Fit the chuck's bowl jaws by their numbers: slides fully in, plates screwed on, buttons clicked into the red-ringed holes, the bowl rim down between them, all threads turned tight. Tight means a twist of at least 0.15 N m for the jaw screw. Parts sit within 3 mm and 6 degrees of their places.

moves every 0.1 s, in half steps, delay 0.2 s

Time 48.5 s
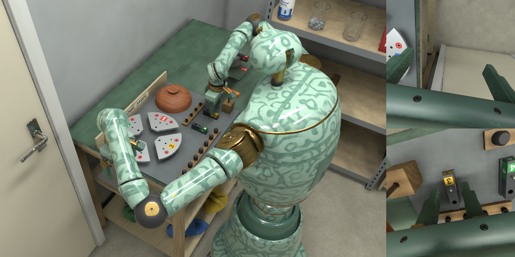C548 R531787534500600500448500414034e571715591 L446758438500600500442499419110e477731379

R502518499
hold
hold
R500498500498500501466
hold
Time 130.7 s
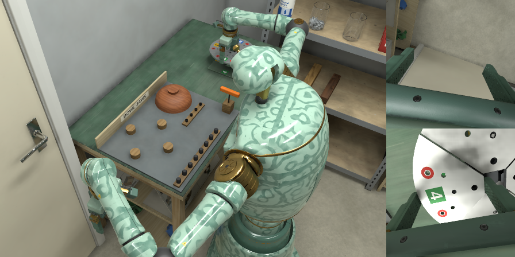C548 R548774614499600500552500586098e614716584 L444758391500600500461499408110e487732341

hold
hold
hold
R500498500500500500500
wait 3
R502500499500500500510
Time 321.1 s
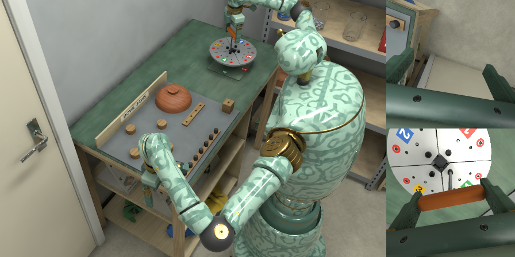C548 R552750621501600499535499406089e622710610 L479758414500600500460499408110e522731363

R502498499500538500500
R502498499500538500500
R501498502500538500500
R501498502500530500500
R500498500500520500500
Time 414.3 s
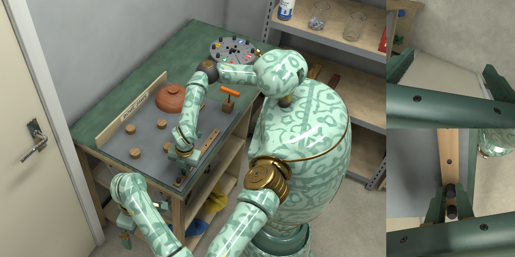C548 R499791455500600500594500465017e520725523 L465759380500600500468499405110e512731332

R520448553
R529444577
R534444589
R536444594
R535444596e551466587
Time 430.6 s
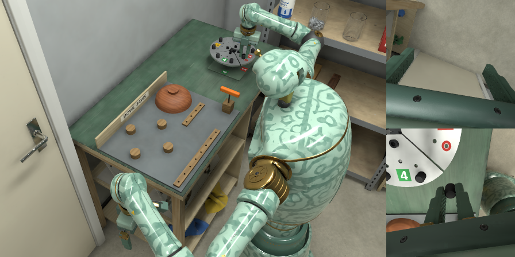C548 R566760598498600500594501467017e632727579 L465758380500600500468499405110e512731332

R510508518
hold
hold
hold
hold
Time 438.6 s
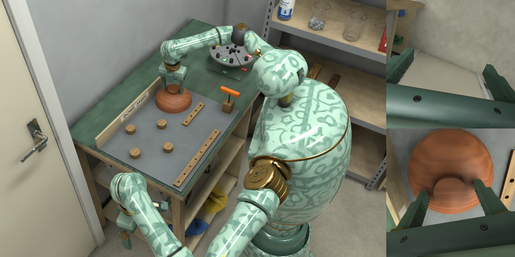C548 R485780560500600500594500466072e555717575 L465758380500600500468499405110e512731332

R500498500500500500460
R500498500500500500460
R502498499500500500490
R502498499500500500490
R502498499500498500490
hold
R501498502500500500500
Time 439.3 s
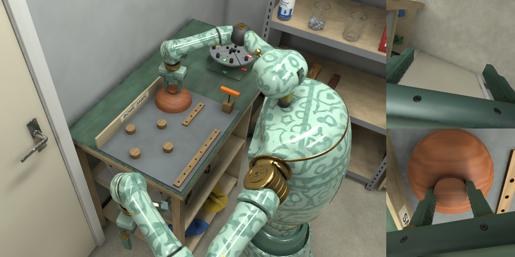C548 R485780560500600500594500466048e555717575 L465759380500600499468499405110e512731332

hold
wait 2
R502486499
R505470503
R521450519
R540436537
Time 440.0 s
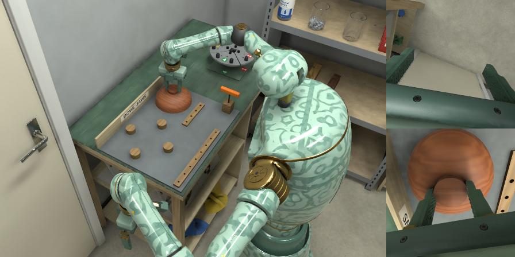C548 R485780560500600500594500467048e555716575 L465759380500600499468499405110e512731332

R556428552
R565426560
R568428563
R570432564
R574440568
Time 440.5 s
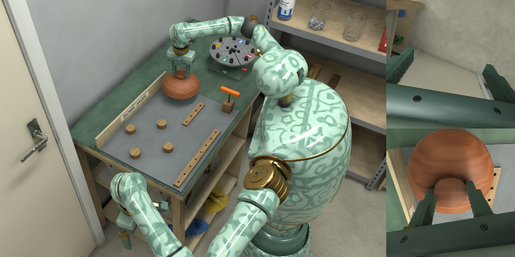C548 R497762572500600500594500467048e571709582 L465758380500600500468500405110e512731332

R578448573
R581460576
R585470578
R586482579
R587492581500500500500
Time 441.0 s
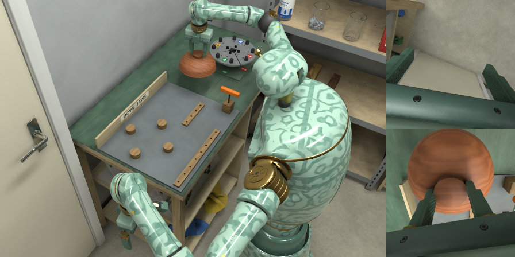C548 R514750588500600500594500467048e586708585 L465758380500600500468500405110e512731332

R587498581
R587498581
R586498579
R586500579
R581502576
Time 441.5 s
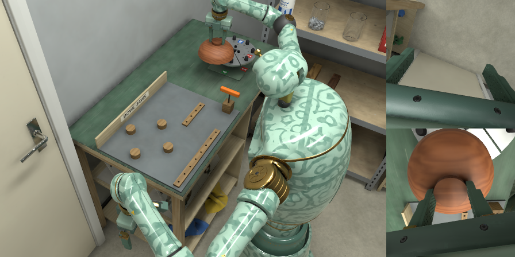C548 R536748609499600500594501467048e602713587 L465758380500600500468500405110e512731332

R571504568
R552506548
R531508529
R515506511
hold
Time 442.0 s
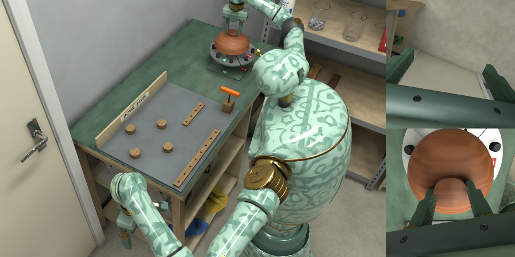C548 R555749627499600500594501467048e610716586 L465758380500600500468499405110e512731332

hold
hold
R500498500
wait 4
R502502499
R500508497
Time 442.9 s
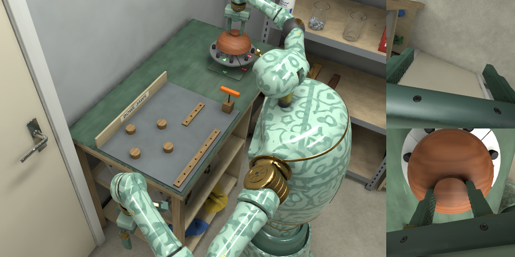C548 R556750628499600500594501467048e611717586 L465758380500600499468499405110e512731332

R500512497
R499512498
hold
hold
hold
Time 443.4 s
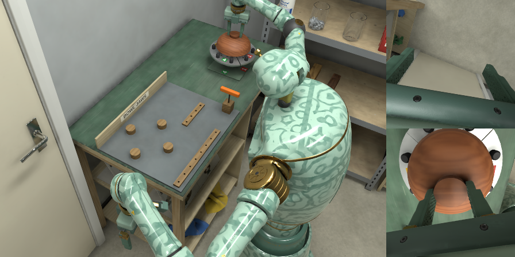C548 R556753628500600500594500467048e612717586 L465758380500600499468499405110e512731332

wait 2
R502502499
R502506499
R503510500
R501510502
R500510500
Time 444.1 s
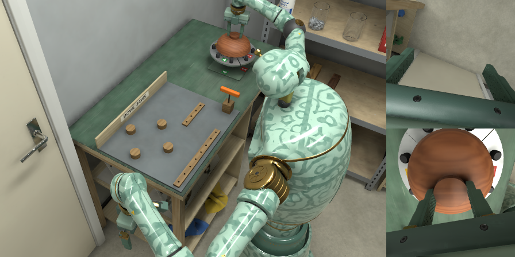C548 R556754628499600500594501467048e612718586 L465758380500600499468499405110e512731332

R502510499502500499500
R502510499
R502510499
R500510500
R500508500
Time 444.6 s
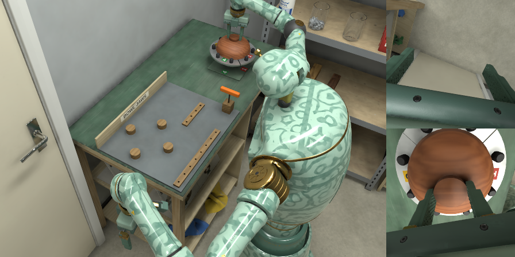C548 R556757628500600501594500467048e613718586 L465758380500600499468499405110e512731332

R502506499
hold
R500498500
R500498500
hold
hold
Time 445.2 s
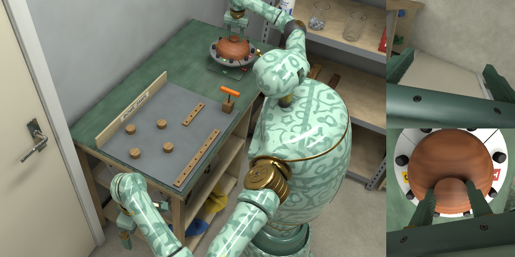C548 R556758628500600501594500467048e613719586 L465759380500600500468499405110e512731332

hold
hold
R502500499500500500522
hold
hold
hold
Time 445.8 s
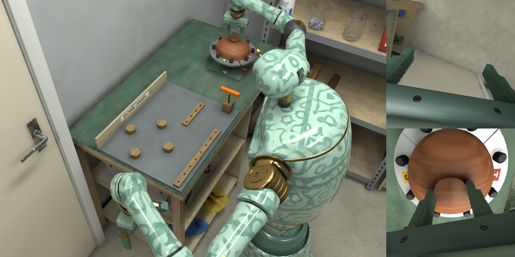C548 R556758628500600501594500467063e613719586 L465758380500600499468499405110e512731332

R500498500
R500490500
R500478500
R496458493
R488442482
R469444459
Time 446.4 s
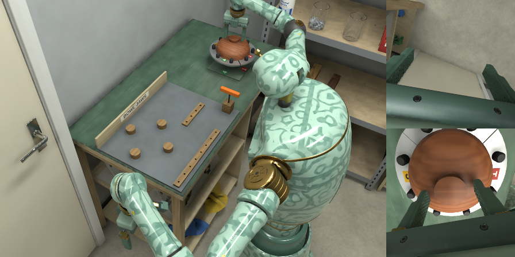C548 R556756628500600501594500467070e612718586 L465758380500600499468499405110e512731332

R449460435
R441472422
R438476419
R442480423
R448482431
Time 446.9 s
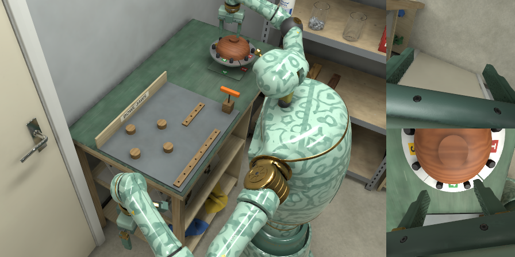C548 R547745616500600501594500467070e608715586 L465758380500600499468499405110e512731332

R462486448
R476490468
R489496483
hold
hold
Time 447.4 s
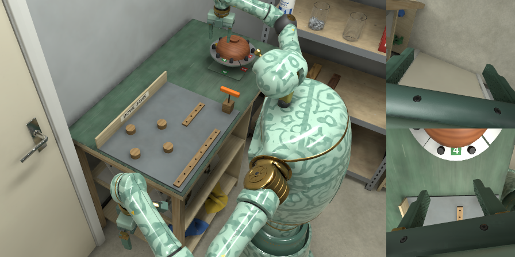C548 R535741601500600501594500467070e601712587 L465758380500600499468499405110e512731332

hold
hold
hold
hold
hold
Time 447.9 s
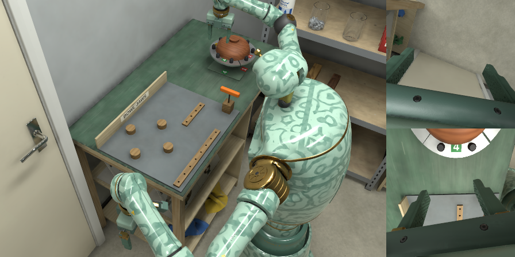C548 R535741600500600500594500467070e601712587 L465758380500600500468499405110e512731332

hold
hold
hold
hold
hold
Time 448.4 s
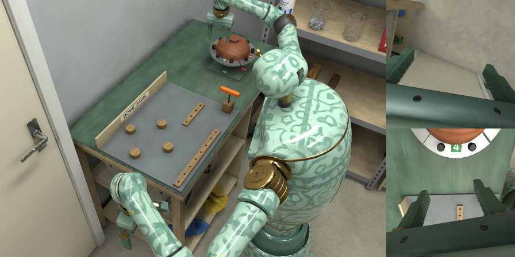C548 R535741600500600500594500467070e601712587 L465758380500600499468499405110e512731332

done
